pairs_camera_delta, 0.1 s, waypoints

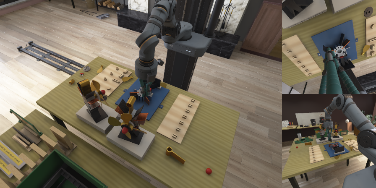R 20 -2 865, -2 68 73, -99 -14 10, 7. Base. Camera 745, 1 -69 -73

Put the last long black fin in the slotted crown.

position x=-15 y=+6 z=+23 rotation rx=+1.1 ry=-6.3 rz=-6.4 grip=-7 | base forward=+0 left=+0 turn_left=+0.0
